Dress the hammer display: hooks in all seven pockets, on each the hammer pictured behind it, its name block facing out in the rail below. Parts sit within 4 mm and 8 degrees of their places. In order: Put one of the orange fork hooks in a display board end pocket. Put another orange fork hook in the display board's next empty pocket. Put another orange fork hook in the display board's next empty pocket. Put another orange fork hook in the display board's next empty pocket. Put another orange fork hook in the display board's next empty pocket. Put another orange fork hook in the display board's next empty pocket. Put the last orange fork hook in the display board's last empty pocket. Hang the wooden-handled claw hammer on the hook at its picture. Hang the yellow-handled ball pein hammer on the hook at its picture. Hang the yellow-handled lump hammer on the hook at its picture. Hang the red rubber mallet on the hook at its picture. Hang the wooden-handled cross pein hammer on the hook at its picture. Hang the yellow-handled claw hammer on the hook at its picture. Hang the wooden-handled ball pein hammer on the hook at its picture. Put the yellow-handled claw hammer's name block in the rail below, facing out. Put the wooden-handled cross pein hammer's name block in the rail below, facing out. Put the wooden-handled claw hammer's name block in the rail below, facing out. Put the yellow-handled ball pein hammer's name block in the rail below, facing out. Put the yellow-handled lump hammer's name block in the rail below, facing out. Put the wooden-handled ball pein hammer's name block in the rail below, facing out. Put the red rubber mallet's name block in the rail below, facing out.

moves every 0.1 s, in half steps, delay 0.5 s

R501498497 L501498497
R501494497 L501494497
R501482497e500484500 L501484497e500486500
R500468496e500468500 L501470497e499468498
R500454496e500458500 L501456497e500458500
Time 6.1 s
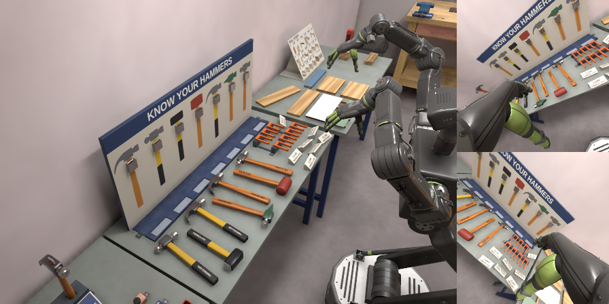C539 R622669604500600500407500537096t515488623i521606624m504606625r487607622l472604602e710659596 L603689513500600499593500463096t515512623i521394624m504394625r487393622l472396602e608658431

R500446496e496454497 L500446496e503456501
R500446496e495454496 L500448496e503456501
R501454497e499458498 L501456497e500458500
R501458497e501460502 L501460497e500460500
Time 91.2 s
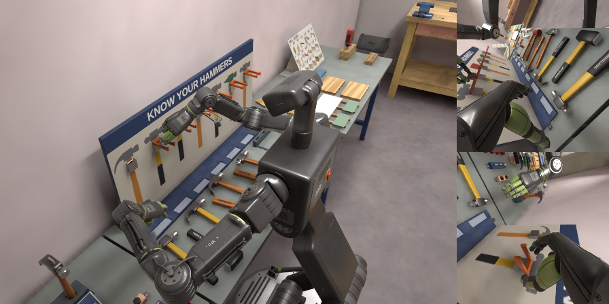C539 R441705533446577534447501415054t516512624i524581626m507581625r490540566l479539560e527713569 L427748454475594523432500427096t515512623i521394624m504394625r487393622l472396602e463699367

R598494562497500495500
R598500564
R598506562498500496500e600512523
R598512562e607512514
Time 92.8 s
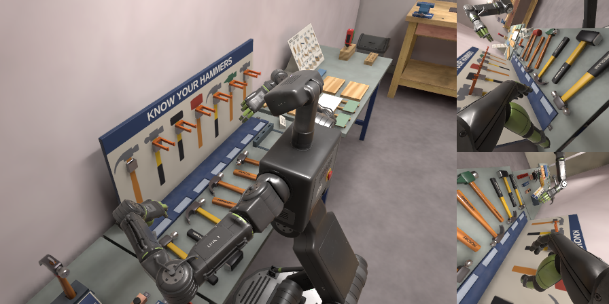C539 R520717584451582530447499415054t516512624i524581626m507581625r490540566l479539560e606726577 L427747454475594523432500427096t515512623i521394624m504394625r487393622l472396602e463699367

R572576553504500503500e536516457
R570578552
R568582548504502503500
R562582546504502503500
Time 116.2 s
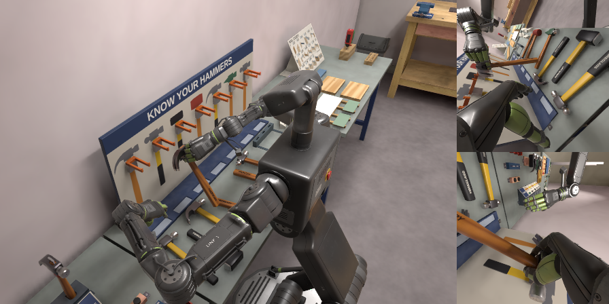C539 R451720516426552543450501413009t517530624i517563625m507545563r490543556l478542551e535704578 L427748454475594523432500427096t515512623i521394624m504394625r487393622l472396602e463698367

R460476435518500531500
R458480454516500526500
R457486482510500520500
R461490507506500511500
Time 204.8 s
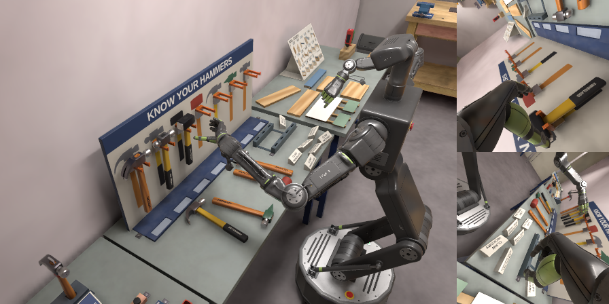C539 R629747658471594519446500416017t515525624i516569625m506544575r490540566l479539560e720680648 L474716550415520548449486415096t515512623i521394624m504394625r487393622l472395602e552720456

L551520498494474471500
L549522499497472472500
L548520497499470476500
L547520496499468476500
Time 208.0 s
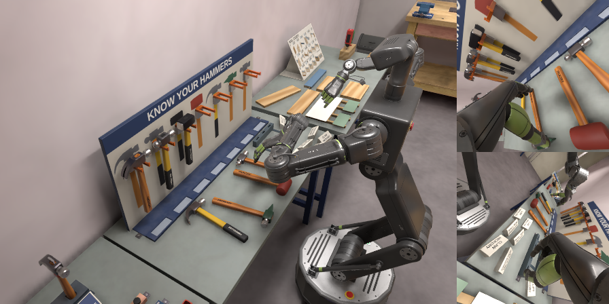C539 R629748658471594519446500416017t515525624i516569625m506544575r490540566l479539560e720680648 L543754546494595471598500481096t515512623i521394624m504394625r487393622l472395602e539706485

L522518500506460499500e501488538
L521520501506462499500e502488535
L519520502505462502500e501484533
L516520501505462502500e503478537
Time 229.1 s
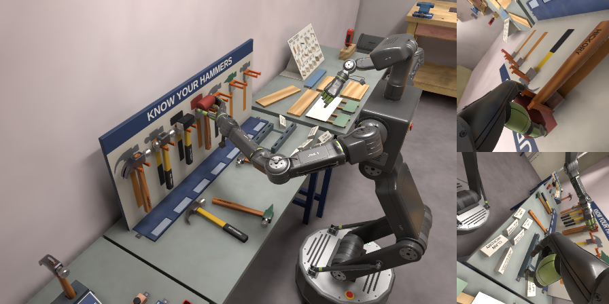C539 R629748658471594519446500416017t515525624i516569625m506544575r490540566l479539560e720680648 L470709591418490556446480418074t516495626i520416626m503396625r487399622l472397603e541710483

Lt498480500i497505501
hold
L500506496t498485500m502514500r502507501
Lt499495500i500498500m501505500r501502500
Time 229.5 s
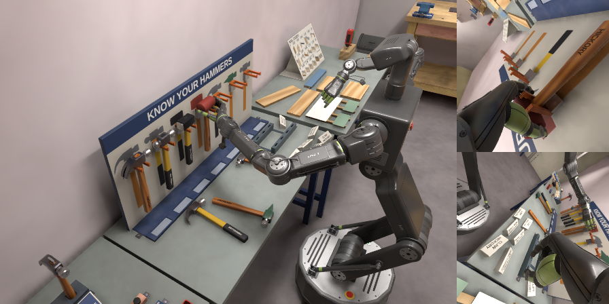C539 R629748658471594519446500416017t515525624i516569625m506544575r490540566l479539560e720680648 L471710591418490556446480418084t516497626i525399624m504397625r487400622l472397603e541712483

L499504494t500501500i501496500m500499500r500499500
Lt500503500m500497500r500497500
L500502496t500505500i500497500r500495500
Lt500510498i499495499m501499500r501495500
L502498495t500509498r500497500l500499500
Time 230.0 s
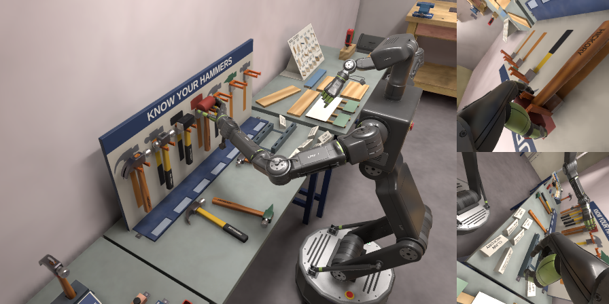C539 R629748658471594519446500416017t515525624i516569625m506544575r490540566l479539560e720680648 L471711591418490556446481418083t516498626i523402625m504397625r487399622l472397603e541712483

L516496487t500507498i499497499
L531496477t500504499i499499500
L543496471t500503499
L546498467
L542498472l500498499
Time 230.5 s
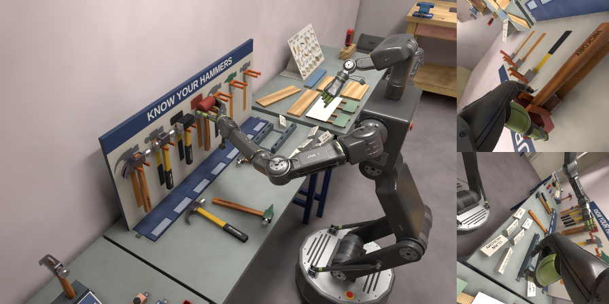C539 R629748658471594519446500416017t515525624i516569625m506544575r490540566l479539560e720680648 L470711591418490556446480418095t515505625i523396625m504393625r488393621l472396603e541711483

L532498479
L520498487
L512498492
L509498495
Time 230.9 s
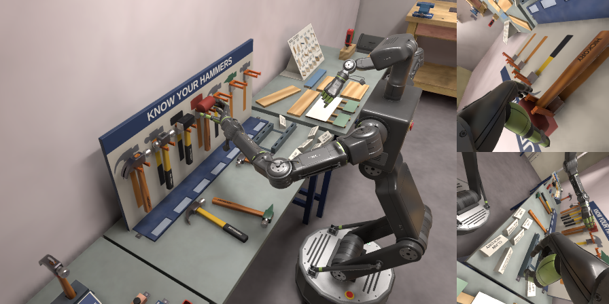C539 R629748658471594519446500416017t515525624i516569625m506544575r490540566l479539560e720680648 L477711586418491556446480418096t515511623i522394624m504393625r487393622l472397603e542708472

hold
L503498496
L503498496
hold
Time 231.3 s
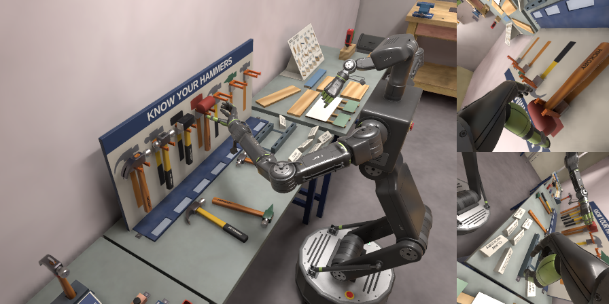C539 R629748658471594519446500416017t515525624i516569625m506544575r490540566l479539560e720680648 L483711582418491556446480418096t515512623i521394624m504394625r487393622l472396602e542705467

hold
hold
hold
hold
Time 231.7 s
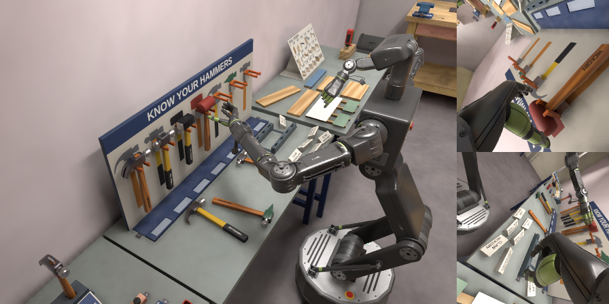C539 R629748658471594519446500416017t515525624i516569625m506544575r490540566l479539560e720680648 L484711582418491556446480418096t515512623i521394624m504394625r487393622l472396602e542705467

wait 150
L511492508504498491500
L523486518509494482500
L524480517511492478500
L519480506510494479500
L504484495509496482500
L489488488508496485500
L482494491
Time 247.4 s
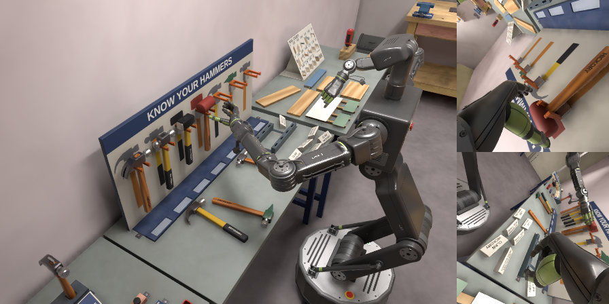C539 R629748658471594519446500416017t515525624i516569625m506544575r490540566l479539560e720680648 L486710584416495554447486417096t515512623i521394624m504394625r487393622l472396602e541699468

L485498501
L493500504500500500500
L496496502
hold
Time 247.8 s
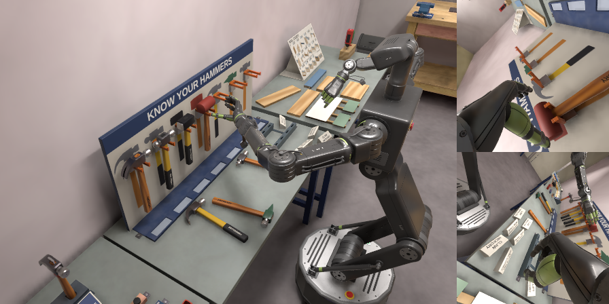C539 R629748658471594519446500416017t515525624i516569625m506544575r490540566l479539560e720680648 L487708584414503551449499414096t515512623i521394624m504394625r487393622l472396602e540693468

L501498497
hold
hold
hold
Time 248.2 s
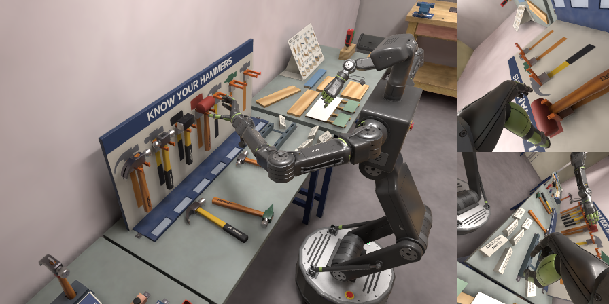C539 R629748658471594519446500416017t515525624i516569625m506544575r490540566l479539560e720680648 L484708585414504550450500414096t515512623i521394624m504394625r487393622l472396602e540694469

hold
hold
hold
L501498497
hold
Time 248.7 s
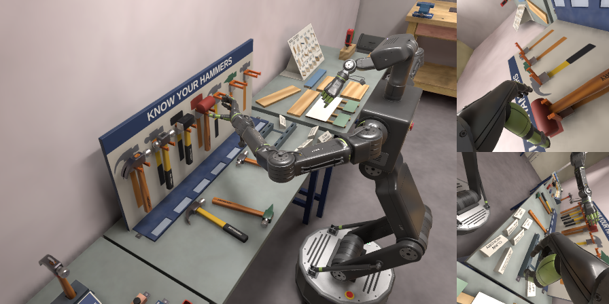C539 R629748658471594519446500416017t515525624i516569625m506544575r490540566l479539560e720680648 L484708585414504550449500414096t515512623i521394624m504394625r487393622l472396602e540695469

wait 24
L489500506502500499500
L477500512
L472500515
L472498515
L472498515
L475498513
L480498508
L487500505
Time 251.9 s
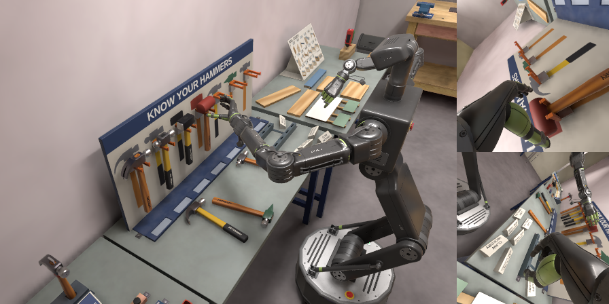C539 R629748658471594519446500416017t515525624i516569625m506544575r490540566l479539560e720680648 L481708587414504551449501414096t515512623i521394624m504394625r487393622l472396602e539698473

L492498502
L496498500
hold
hold
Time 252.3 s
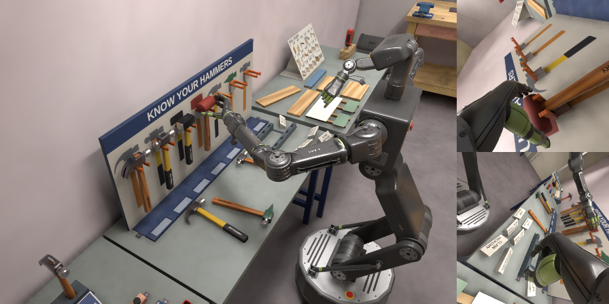C539 R629748658471594519446500416017t515525624i516569625m506544575r490540566l479539560e720680648 L475708590414504551449501414096t515512623i521394624m504394625r487393622l472396602e539702479

hold
hold
hold
hold
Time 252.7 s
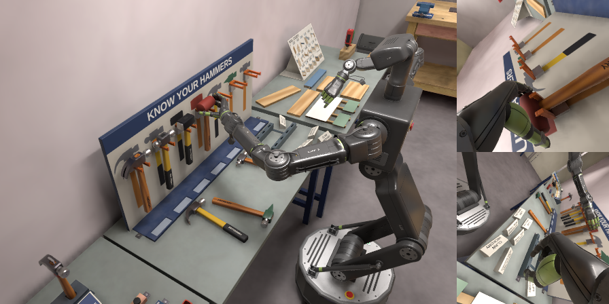C539 R629748658471594519446500416017t515525624i516569625m506544575r490540566l479539560e720680648 L473708591414504551449501414096t515512623i521394624m504394625r487393622l472396602e539703480

Lt500498501i500503501m500502500r500501500l500501500
Lt500490501i500508501m500506500r500505500l500503502
Lt500491501r500505500
Lt500500501i500501500m500506500r500505500
Lt500496502i499503501m500501500r500508500l500504502
Lt500483505i499510502m500504500r500502500l500506503
Lt500471505i499517503m500507501r500503501
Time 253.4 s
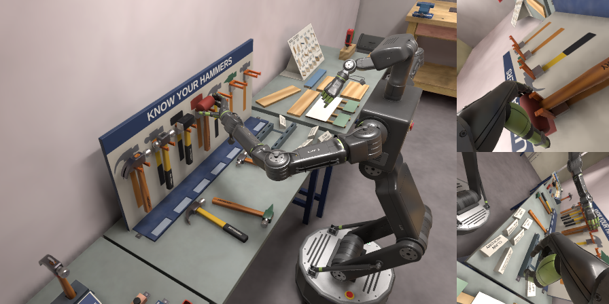C539 R629748658471594519446500416017t515525624i516569625m506544575r490540566l479539560e720680648 L473708591414504551449501414096t515511623i521396625m504395625r487394622l472397603e539703480

Lt500464504i499519502m500509501r500506501
Li499519502m500509501
Li499521502m500511500
Lr501507501
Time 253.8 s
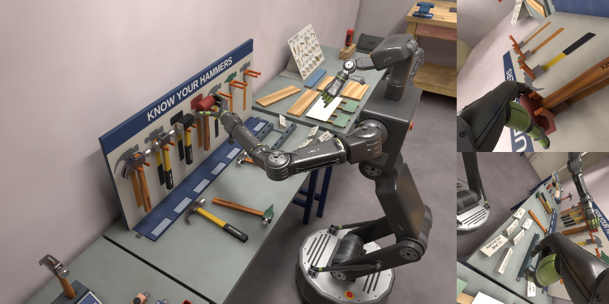C539 R629748658471594519446500416017t515525624i516569625m506544575r490540566l479539560e720680648 L473708591414504551449501414096t516511623i521399625m504399625r487401621l472400605e539703480

Li500520502
hold
hold
hold
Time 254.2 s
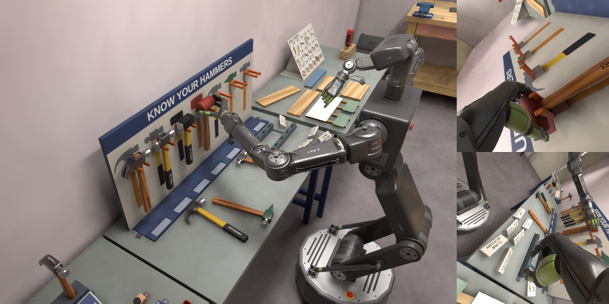C539 R629748658471594519446500416017t515525624i516569625m506544575r490540566l479539560e720680648 L473708591414504551449501414087t516503625i521401625m504401625r487401622l472404607e539703480

hold
hold
Lt498472501
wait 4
L503492496
L502490495
L502488495500502500500
L501490493500504500500
L500492491501506502500e505524502
L502496490501506502500e506532503
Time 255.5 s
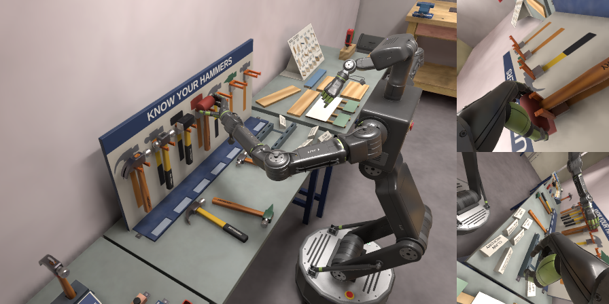C539 R629748658471594519446500416017t515525624i516569625m506544575r490540566l479539560e720680648 L473708592414504551449501414084t516502625i521402625m504402625r488402622l472404607e539703480

L502500495500504500500e505522504
L501502497e503512505
Le502504504
hold
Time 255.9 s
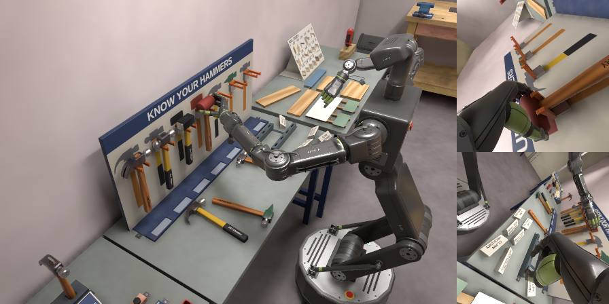C539 R629748658471594519446500416017t515525624i516569625m506544575r490540566l479539560e720680647 L473707591415504553447500415084t516502625i522402625m505402625r488402622l472404607e539704480

hold
hold
hold
L501496497t499487502i500510502m500504501r500503500
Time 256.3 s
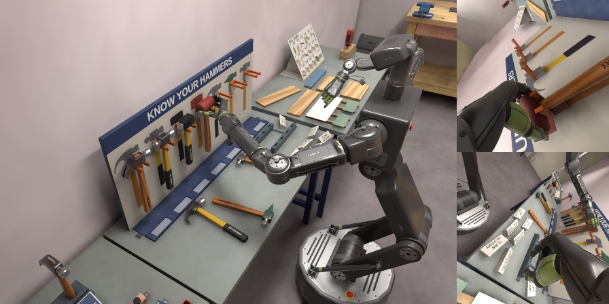C539 R629747658471594519446500416017t515525624i516569625m506544575r490540566l479539560e720680647 L473708590416504555445500416084t516502625i521402625m505402625r488402622l472404607e540707480

Lt501500500i500500501m501500500r501500500
Lt500502500i500498500m500498500r500498500l500498499
L501496497t500503500i500498501m500496500r500496500l500496498
L501496497t499504499i500496499m499492500r500495500l500492496
L503496496t499504499i499495499r500494500
L517496489t498505498i499495498
L532496479t498504499m500499500r500497500l500498499
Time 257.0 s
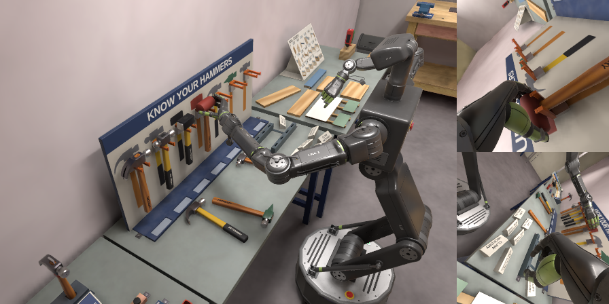C539 R629748658471594519446500416017t515525624i516569625m506544575r490540566l479539560e720680648 L473708590416504555445500416090t517506625i522400626m505401625r488401622l472404607e540707480

L542498469t499501500i501500500
L546500467i500498499
L540498473t501499500
L532500479
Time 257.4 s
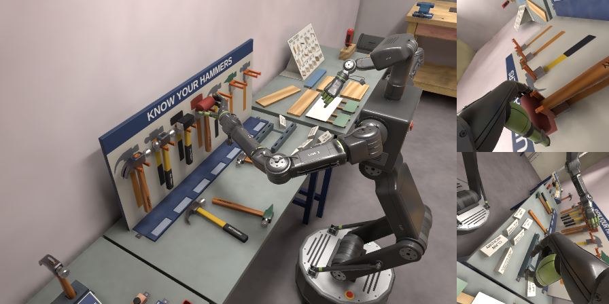C539 R629748658471594519446500416017t515525624i516569625m506544575r490540566l479539560e720680648 L474708590416504554446500416096t515512623i521394624m504393626r488394622l472396603e540706479

L519498485
L512498489
L508498494
L504498495
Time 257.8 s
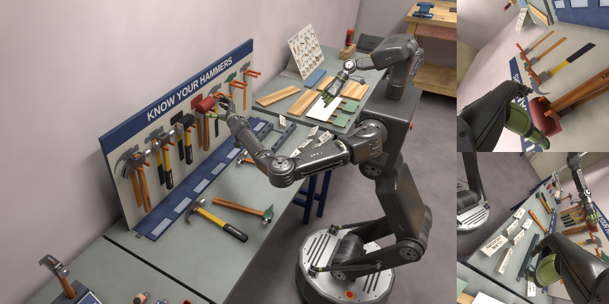C539 R629748658471594519446500416017t515525624i516569625m506544575r490540566l479539560e720680648 L483708584416504554446500416096t515513623i521398625m504393626r488393622l472395602e541700468

hold
hold
hold
hold
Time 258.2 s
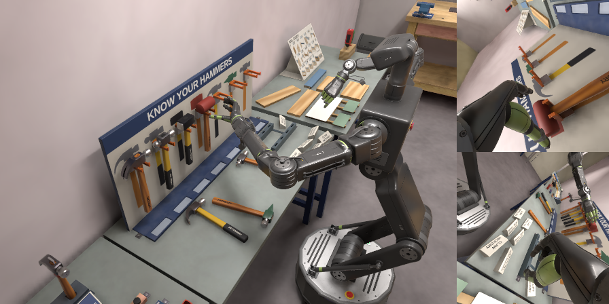C539 R629748658471594519446500416017t515525624i516569625m506544575r490540566l479539560e720680648 L487708582416504554446500416096t516512623i521398625m504393626r488393622l472395602e542698465

hold
hold
hold
hold
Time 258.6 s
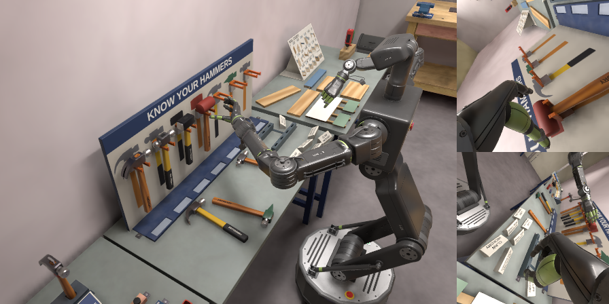C539 R629748658471594519446500416017t515525624i516569625m506544575r490540566l479539560e720680648 L487708582416504554446500416096t516512623i521398625m504393626r488393622l472395602e542698465

hold
hold
hold
Lm500504500r500501500
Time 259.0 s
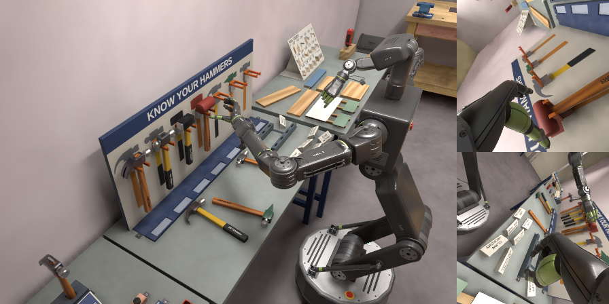C539 R629748658471594519446500416017t515525624i516569625m506544575r490540566l479539560e720680648 L487708582416504554446500416096t516512623i521398625m504393626r488393622l472395602e542698465

Li498496498m499522496r500515501l501505503
Li496496498m500549481r500549490l503528507
Li495496498m502554458r501561465l506558492
Lm503536456r502546449l506558463
Lr502518457l504533453
Lr501503482l501506469
